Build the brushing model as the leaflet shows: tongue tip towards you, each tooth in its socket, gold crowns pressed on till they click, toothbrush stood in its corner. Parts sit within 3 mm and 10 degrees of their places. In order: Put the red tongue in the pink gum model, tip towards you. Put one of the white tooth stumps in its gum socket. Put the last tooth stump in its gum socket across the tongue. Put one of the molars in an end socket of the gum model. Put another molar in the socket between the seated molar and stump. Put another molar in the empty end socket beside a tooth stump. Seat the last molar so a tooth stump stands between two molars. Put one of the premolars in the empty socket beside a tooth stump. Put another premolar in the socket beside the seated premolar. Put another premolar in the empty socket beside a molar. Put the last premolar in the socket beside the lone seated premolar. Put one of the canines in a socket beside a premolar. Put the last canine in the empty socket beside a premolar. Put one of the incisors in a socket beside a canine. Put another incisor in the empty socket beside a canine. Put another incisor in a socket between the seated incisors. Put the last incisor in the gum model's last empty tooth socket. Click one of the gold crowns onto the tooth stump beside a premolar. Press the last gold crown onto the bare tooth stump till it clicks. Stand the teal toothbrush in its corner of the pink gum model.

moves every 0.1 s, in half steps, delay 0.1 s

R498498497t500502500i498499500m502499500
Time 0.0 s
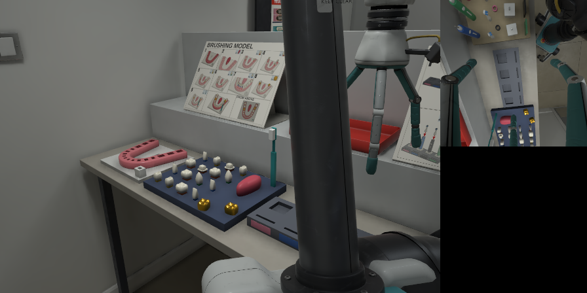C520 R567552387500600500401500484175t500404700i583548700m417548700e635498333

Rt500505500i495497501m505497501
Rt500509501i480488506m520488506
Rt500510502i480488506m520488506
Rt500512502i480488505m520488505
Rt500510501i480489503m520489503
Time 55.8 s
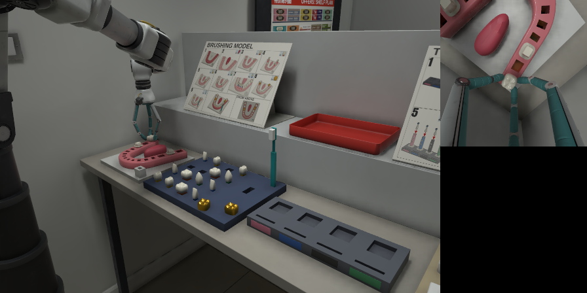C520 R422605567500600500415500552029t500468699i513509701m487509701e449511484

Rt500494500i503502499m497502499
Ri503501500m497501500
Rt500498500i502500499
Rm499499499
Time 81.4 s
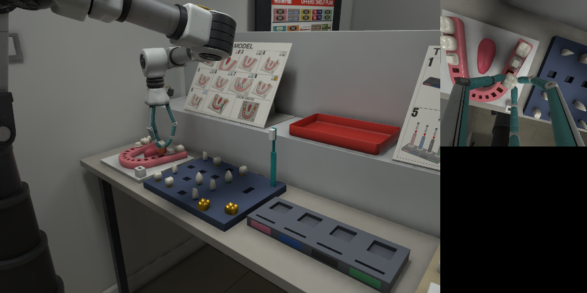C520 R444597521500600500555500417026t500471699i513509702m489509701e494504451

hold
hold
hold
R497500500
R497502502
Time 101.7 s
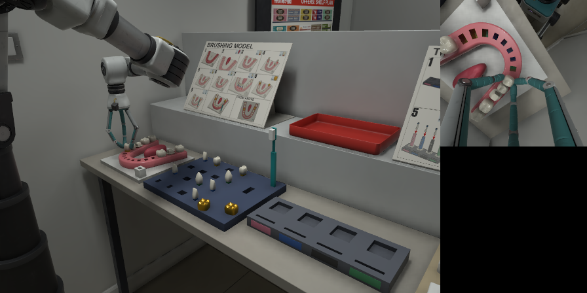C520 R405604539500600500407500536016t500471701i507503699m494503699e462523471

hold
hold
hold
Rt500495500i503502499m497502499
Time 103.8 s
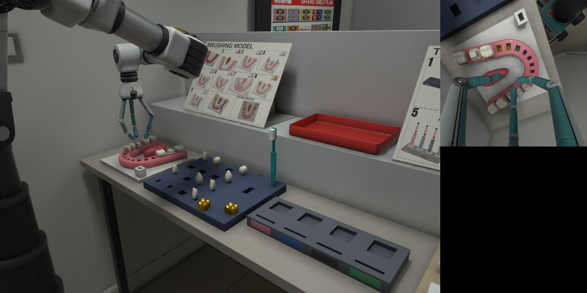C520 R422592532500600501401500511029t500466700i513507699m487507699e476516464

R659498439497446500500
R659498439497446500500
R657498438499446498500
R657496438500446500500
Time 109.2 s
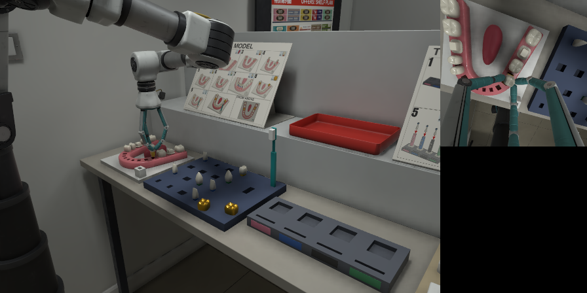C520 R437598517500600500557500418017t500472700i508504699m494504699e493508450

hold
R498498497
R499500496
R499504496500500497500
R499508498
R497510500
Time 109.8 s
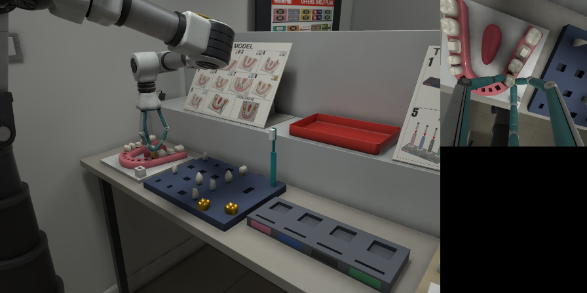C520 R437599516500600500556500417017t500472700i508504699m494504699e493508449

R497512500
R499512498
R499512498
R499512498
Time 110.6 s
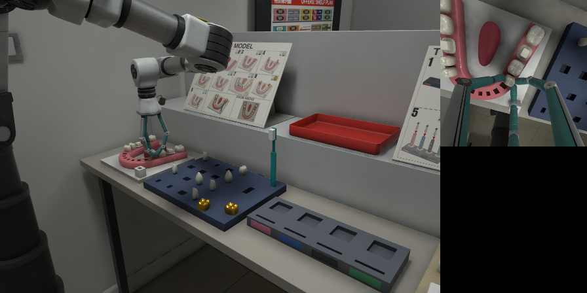C520 R437604516501600500557500418017t500472700i508504699m494504699e492510449

hold
hold
hold
Rt500495500i503501499m497502499
hold
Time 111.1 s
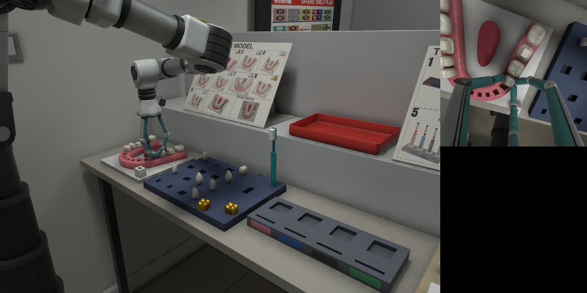C520 R437605516501600500557500418017t500472700i508504699m494504699e492511449

hold
Rt500496500i504503501m495503501
Rt500498500
Rt500499499
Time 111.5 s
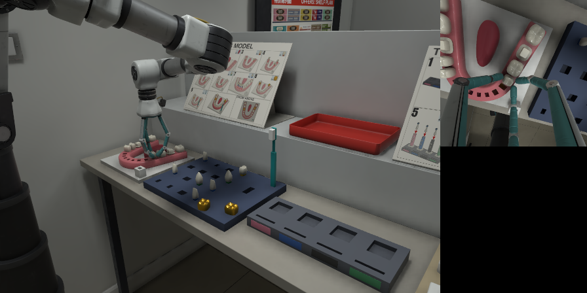C520 R438605516501600500556500417025t500466700i511505698m490506698e492511449

Rt500501500i501501501m498501501
Rt500501500
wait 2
R496484498
R497468500500502500500
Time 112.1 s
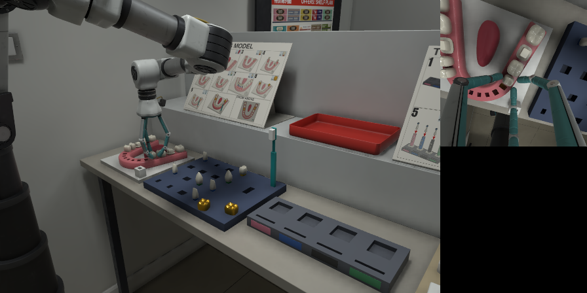C520 R438605516501600500557500417031t500466700i514508700m487508699e492511449

R505446496500506500500
R517434490500514500500
R550440476500532500500
R585454463500548500500
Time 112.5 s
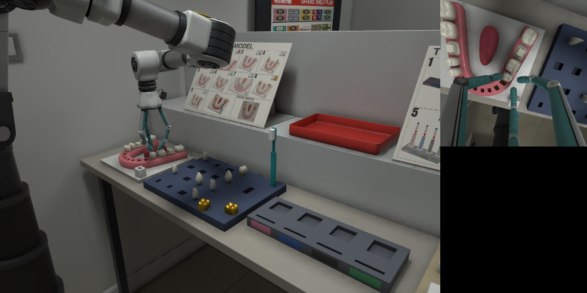C520 R439597516501600500552500415031t500466700i514508700m487508699e494508448

R615474451500560500500
R634486442500564500500
R643494438500564500500
R646496439500564500500
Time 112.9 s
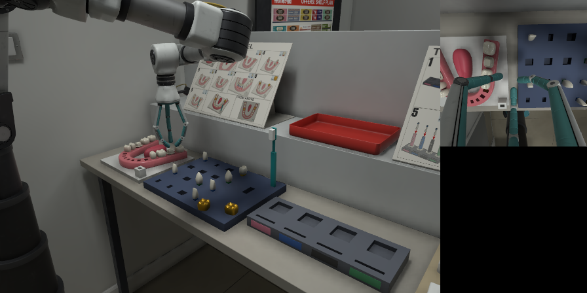C520 R458592508500600501521500402031t500466700i514508700m487508699e502503435

R647496437500564500500e535462398
R646496439500566500500
R646496439500566500500
R646498439500566500500
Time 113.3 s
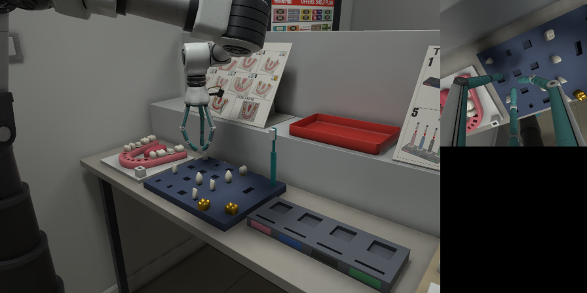C520 R484592498500600500484500401031t500466700i514508700m487508699e509497418

R640500441499564498500
R628510444499564498500
R598532458500562497500
R566554472502558499500
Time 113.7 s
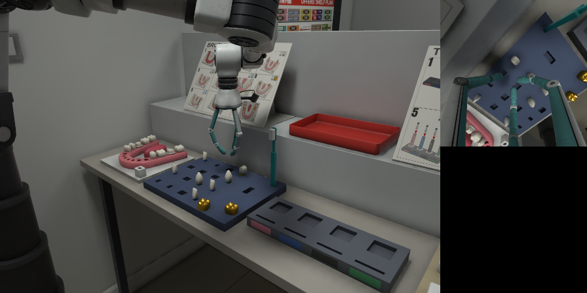C520 R507593489500600500449500414031t500466700i514508700m487508699e511493405

R534566483502540499500
R514564492
R502552496
R497536500499502498500
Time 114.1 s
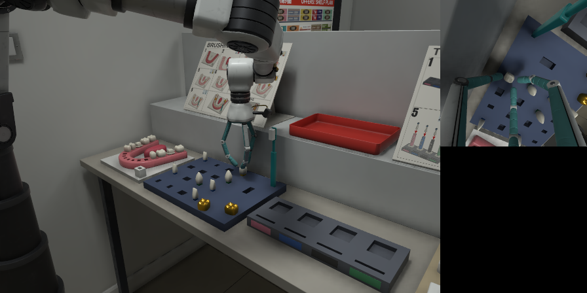C520 R514604486500600500431500427031t500466700i514508700m487508699e510495404

R497520500
hold
hold
R496498498
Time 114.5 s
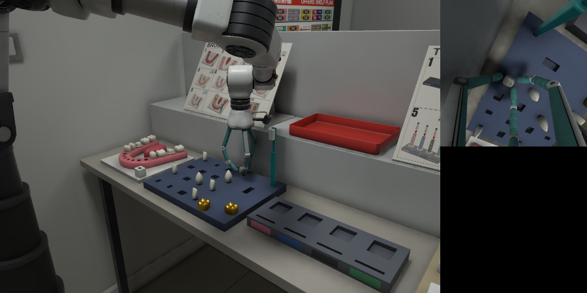C520 R514608486500600500431500428031t500466700i514508700m487508699e510498405

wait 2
Rt500505500i496498500m504498500
hold
Rt500505500i495498499m504498500
Rt500505500i495497499m505497499
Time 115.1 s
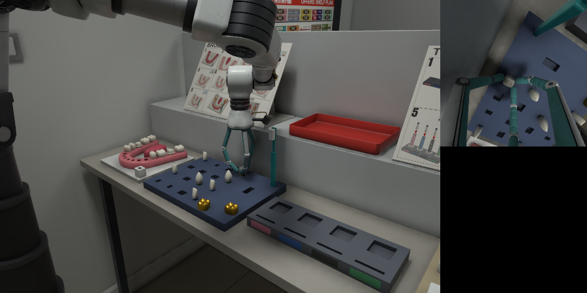C520 R513608486500600500431500428023t500471700i510506700m490506699e510498405

Rt500505500i495497499m505497499
Rt500505500m505497499
Rt500506499i495497498m505496498
Rt500508499i494496498m506495498
Rt500508498
Ri494495497m505494497
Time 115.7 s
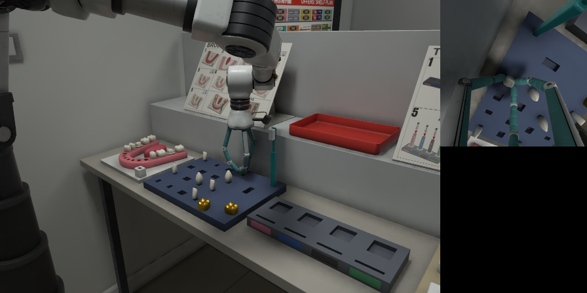C520 R514608486501600500431500428017t500473700i507505699m493505699e510498405

hold
Ri495494497m505493497
hold
hold
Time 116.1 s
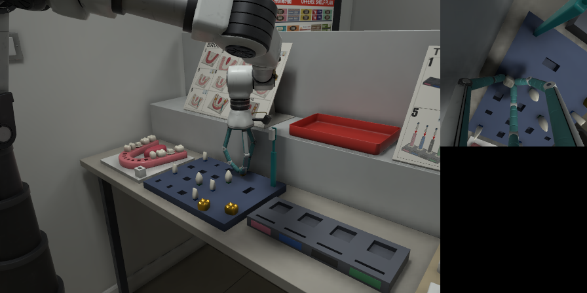C520 R514608486501600500431500428016t500473700i507504699m493504699e510498405

R497482500
R497466500500498500500
R496442501500492500500
R488424501500482500500
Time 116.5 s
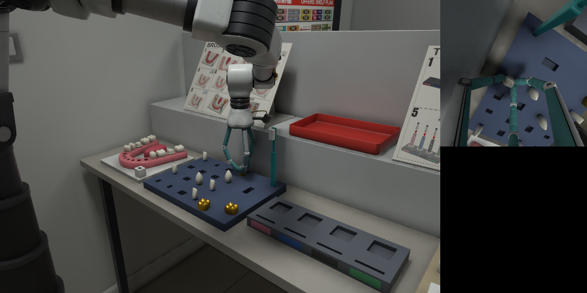C520 R514606486500600500431500428017t500473700i507504699m492504699e510497405

R463412510500470500500
R431412521500460500500
R393432533500454500500e502490526
R366460543500452500500e498502548
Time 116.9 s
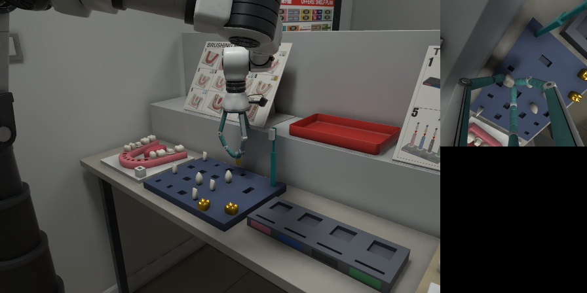C520 R509593488501600500442501418017t500473700i507504699m492504699e511493403

R349482548500452500500e493518565
R343492550498454501500
R342496551498454501500
R342496551498454501500
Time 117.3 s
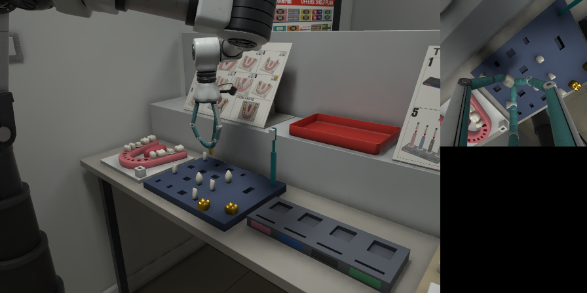C520 R486589495501600500467501406017t500473700i507504699m492504699e510494412

R342498551500452500500
R342496551501452502500
R346498547501452502500
R357498545500454500500
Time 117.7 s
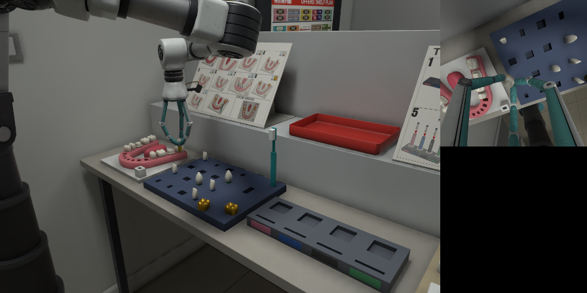C520 R460589504500600500493500400017t500473700i507504699m492504699e505501429

R373508540500454500500e453522591
R391518534500454500500
R420532523503454500500
R448542513503456500500
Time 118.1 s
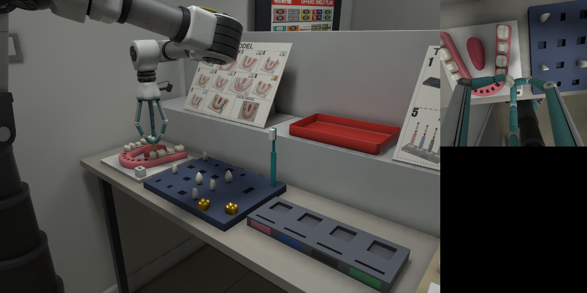C520 R438590511500600500520500402017t500473700i507504699m492504699e496506446

R474542504500468500500
R487534502
R496520501
R497510500
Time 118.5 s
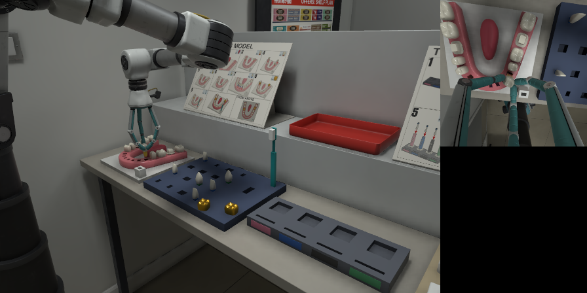C520 R431597513500600500540500408017t500473700i507504699m492504699e492509450

R497502500503500500500
hold
hold
R496496498500500500500
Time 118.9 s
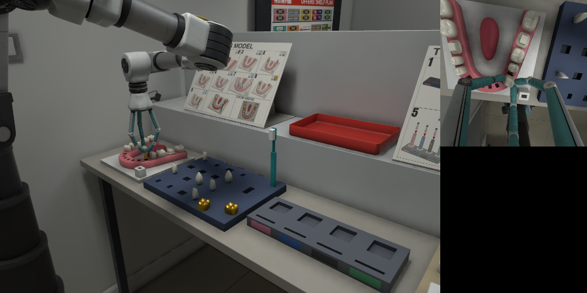C520 R431598513500600501540500408017t500473700i507504699m492504699e492509450

R498498497
R499502498
R500506500
R499510498
R497510500
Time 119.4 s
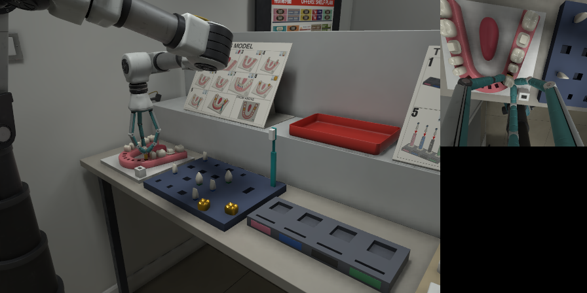C520 R431599513500600500540500408017t500473700i507504699m492504699e492510450

R496512498
R497512500
R499512498
R499512498
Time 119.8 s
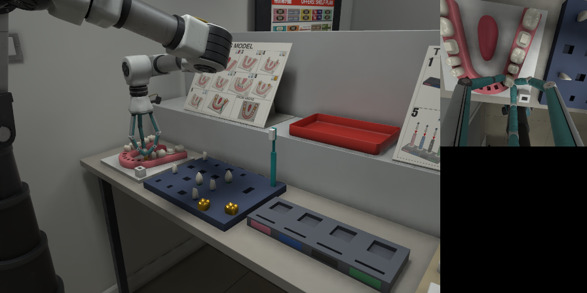C520 R431601513500600500540500408017t500473700i507504699m492504699e492511450

R499512498
R497512500
R497510500
R497508500
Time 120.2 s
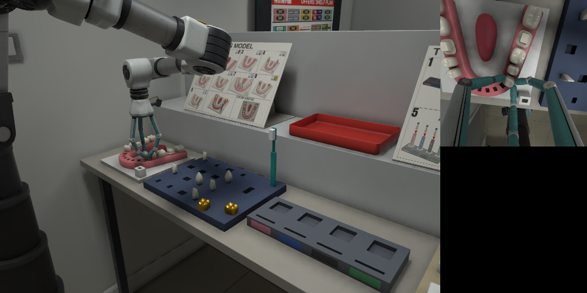C520 R431604513500600500540500408017t500472700i507504699m492504699e491512450

hold
hold
hold
hold
Rt500495500i503501499m497501499
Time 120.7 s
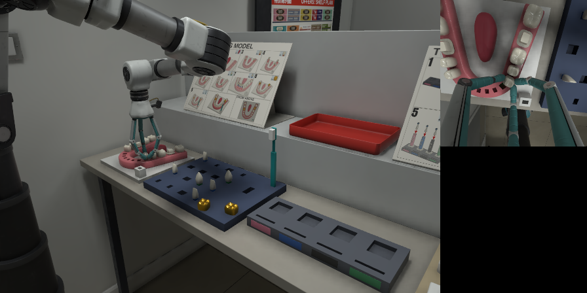C520 R431605513500600500540500408017t500472700i507504699m492504699e491512450

Rt500496500
Rt500496499i503502499
Rt500496500i503503500m497503500
Rt500497500i505503501m496503501
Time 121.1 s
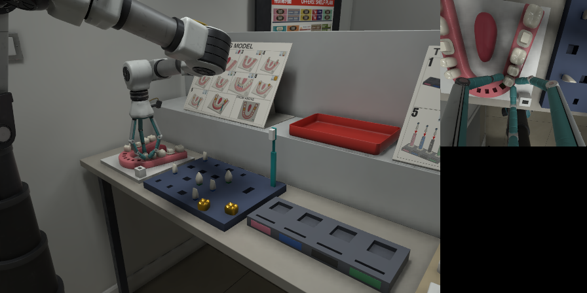C520 R431605513500600500540500408023t500468700i510505698m490505698e491512450

Rt500499500i506503502m495504501
Ri506503501m495503501
Ri504502501
hold
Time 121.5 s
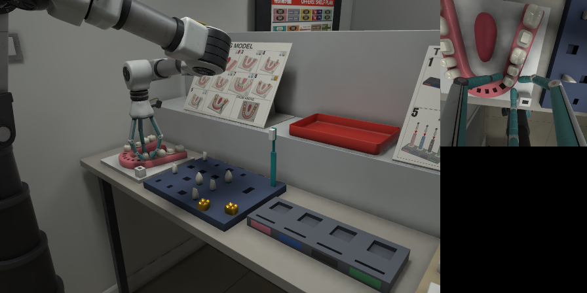C520 R431605513500600500540500408034t500466700i516509699m484509699e491512450

hold
R498484497t500504500i508505500m491505500
R498468497i509505500
R503448493499506498500
R512436486499514498500i503502500m497502500
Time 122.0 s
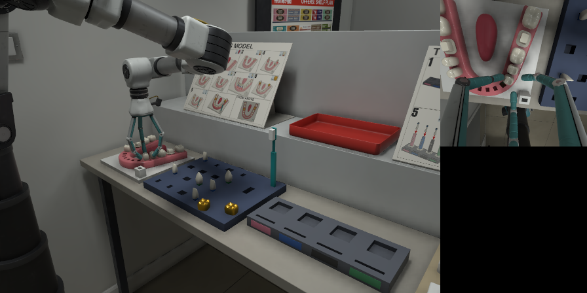C520 R431602513500600501540501408045t500470700i525514699m476514699e491511450

R537440466499532498500
R562454443500548500500
R586472421500560500500
R601486407500564500500
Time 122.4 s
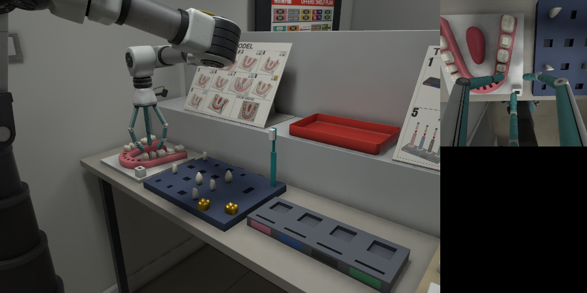C520 R439593507500600500522500402047t500470700i526515699m474515699e496507444

R606494401500566500500
R609496398500566500500
R609498398500566500500
R609498401500564500500
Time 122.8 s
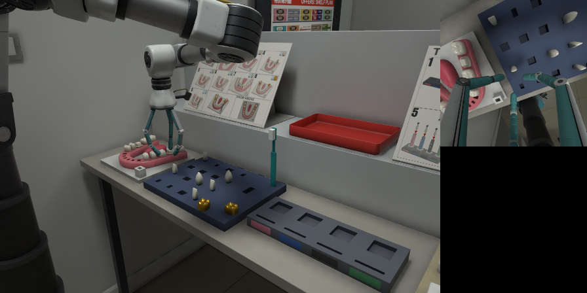C520 R457592491500600501484501401047t500470700i526515699m474515699e506502423

R602504406498564501500
R592514416498564501500
R569536435499562498500
R545556457499558498500e500490463
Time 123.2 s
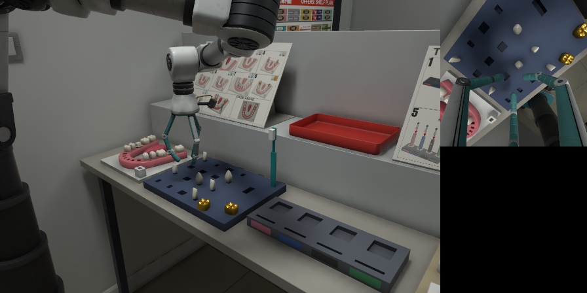C520 R474594476500600500449500414047t500470700i526515699m474515699e511494402

R521566478499540498500e499506491
R509566491
R499552496
R499536498
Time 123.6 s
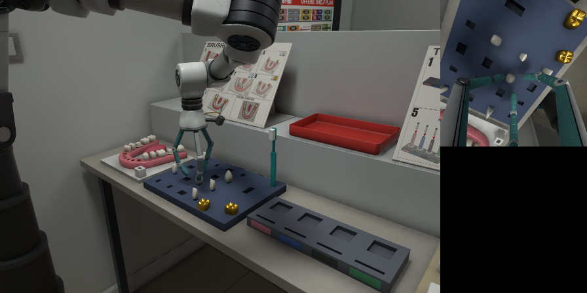C520 R479605472500600500431500427047t500470700i526515699m474515699e511494398

R497520500
hold
hold
R496498498
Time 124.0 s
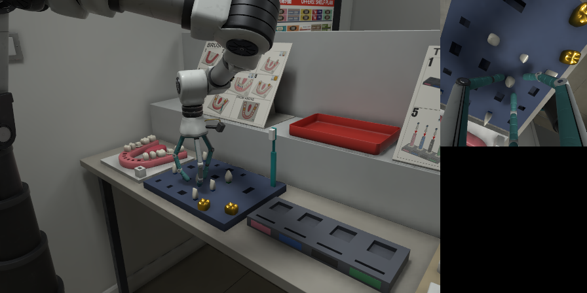C520 R479609472500600500431500428047t500470700i526515699m474515699e510496399

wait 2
Rt500503500i497499501m502498501
hold
Ri497498501m503498501
Ri496497500m504498500
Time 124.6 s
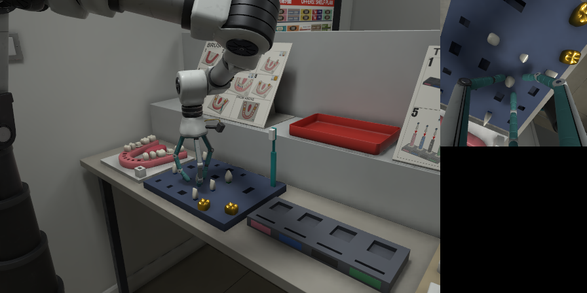C520 R479609472500600500431500427042t500473700i524514700m476513700e510496399

Ri495497500m504498500
Ri495497500m504498500
Ri495497500m504498500
Ri495497499m505498500
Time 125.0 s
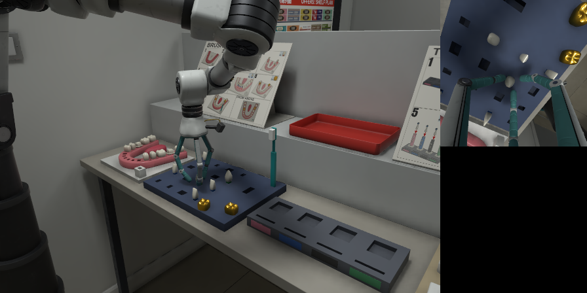C520 R479609472500600500431500427034t500473700i518510700m480511700e510496399

Ri496498499m505497500
Rm504498499
hold
hold
Rt500504500i496498500m504498500
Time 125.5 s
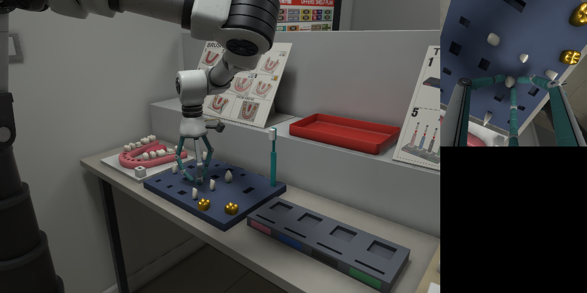C520 R479609472500600500431500427027t500473700i514508700m486508699e510496399

hold
Rt500504500i496498500m504498500
Rt500504500i495497499m504497499
Rt500504500i495497499m505497499
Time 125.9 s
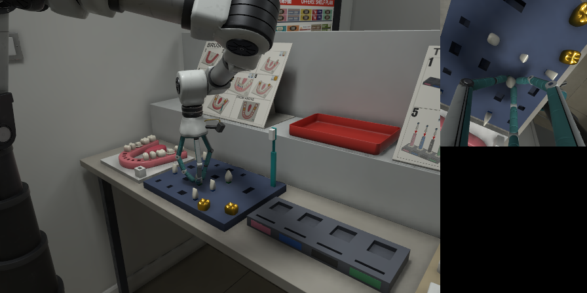C520 R479609472500600500431500427019t500477700i510506700m490506699e510496399

Rt500504500i495497498
Rt500505500i494496498m505497499
Rt500506499i494495498m505496498
Rt500508498i494495498m506495498
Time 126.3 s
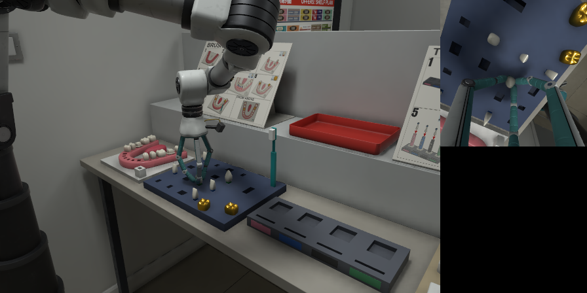C520 R479609472500600500431500427015t500477701i508505699m492505699e510496399

Rm505495497
Ri494495497m505494497
hold
hold
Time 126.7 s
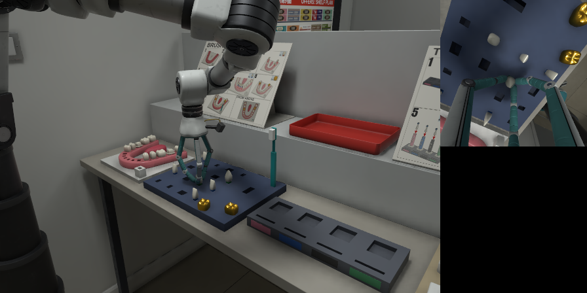C520 R479609472500600500431500427014t500478701i508505699m493505699e510496399

R497482500
R497464500500502500500
R496436501500508500500
R489416505500516500500
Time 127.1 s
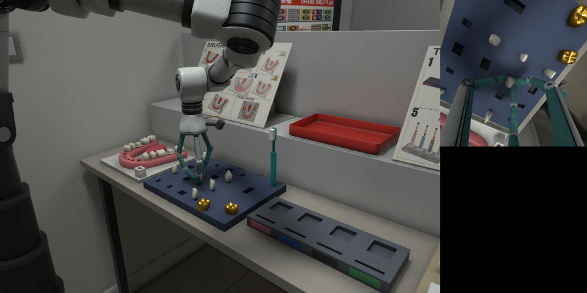C520 R479605472500600500431500428014t500477701i508505699m492504699e510495399

R463408527500522500500
R432412552500528500500
R399436578500530500500
R377464597500530500500e480552623
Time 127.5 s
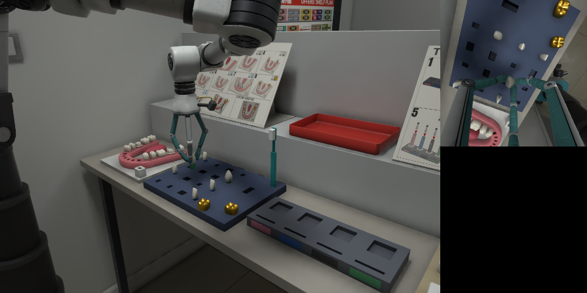C520 R472591477500600500422500437014t500477701i508505699m492504699e511493400

R366484605500532500500e469556644
R363492607500532500500e453558653
R361496608500532500500
R361496608500532500500
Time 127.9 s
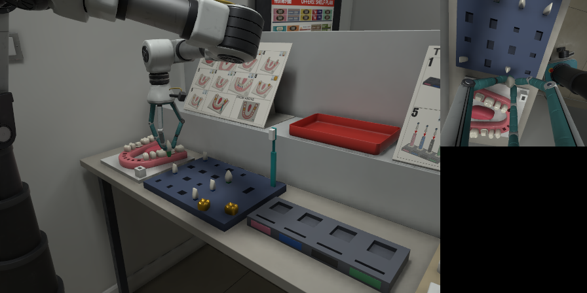C520 R450589495500600500412500453014t500477701i508505699m492504699e506502423

R360498607502532499500
R361496608502532499500
R364496606502532499500
R368498601502530499500
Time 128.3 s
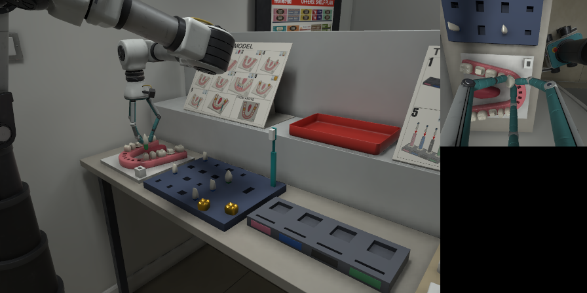C520 R428589513500600500405500470014t500477701i507505699m492504699e492511448

R381506589503530500500
R399516576503532500500
R427532556503532500500
R451546535503530500500
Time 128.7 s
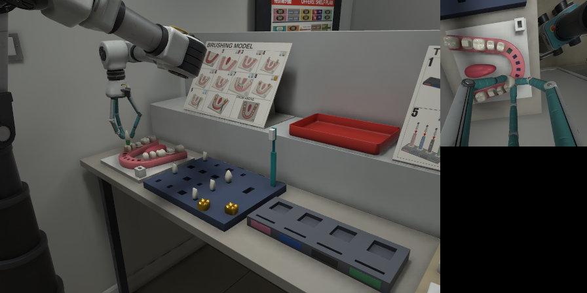C520 R409590528500600500401500488014t500477701i507505699m492504699e475516466

R473548517503520500500
R488538504
R496522501500504500500
R497510500500502500500
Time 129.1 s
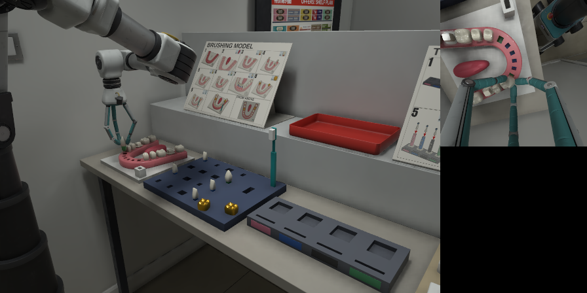C520 R404598531500600500400500499014t500477701i507505699m492504699e468520469

hold
hold
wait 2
R499502498
R497506500
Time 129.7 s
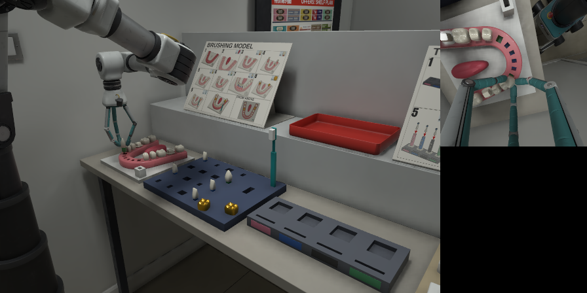C520 R404599531500600500400500500014t500477701i507505699m492504699e467521469

R497510500
R497512500
R497512500
R497512500
